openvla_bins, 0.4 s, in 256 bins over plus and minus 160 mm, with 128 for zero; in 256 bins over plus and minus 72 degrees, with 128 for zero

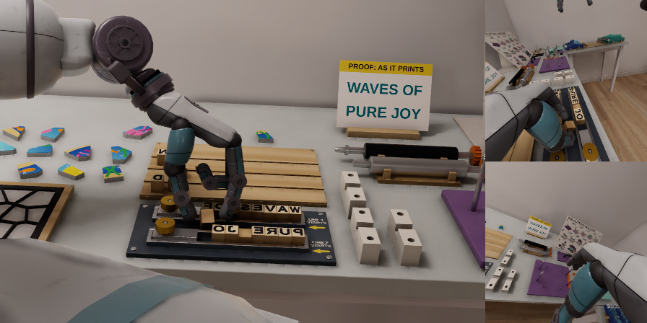R 376 -106 675, -5 89 45, 37 -40 84, 119, tips 21 -14 152, 30 130 154, 6 130 155. L -49 65 904, 2 100 6, -99 3 -14, 16, tips 21 -33 154, 23 -83 155, 9 -54 93. Camera 502, 5 -89 -45

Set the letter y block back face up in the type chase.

128 128 128 128 128 128 255 128 128 128 128 128 128 128 128 128 128 130 128 128 128 128 32 128 126 128 128 129 128 128 128 128
